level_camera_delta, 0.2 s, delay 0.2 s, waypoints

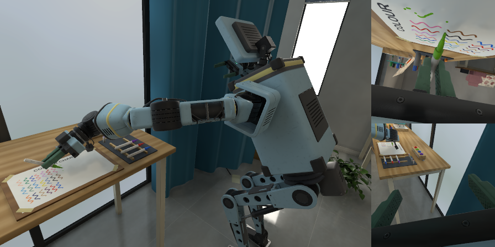R 223 172 1236, -91 24 -33, -40 -36 84, 110. L -451 420 566, -60 49 -64, 73 1 -68, 9. Base. Camera 472, 2 40 92, 100 -6 0

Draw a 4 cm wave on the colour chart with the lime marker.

R500500500 L496516498500501500491 B500500500
